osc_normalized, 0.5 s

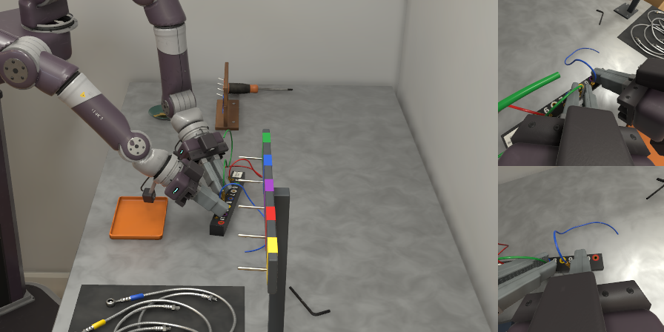R 618 245 43, 59 54 -60, 68 -74 0, 0. L 573 286 57, 79 -10 -61, -12 -99 0, 12. Camera 1763 -720 952, -65 59 -47, 67 75 2

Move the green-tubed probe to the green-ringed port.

[0.000, 0.000, 0.000, 0.000, 0.000, 0.000, 1.00, 0.002, 0.003, -0.031, 0.000, 0.000, 0.000, 1.00]
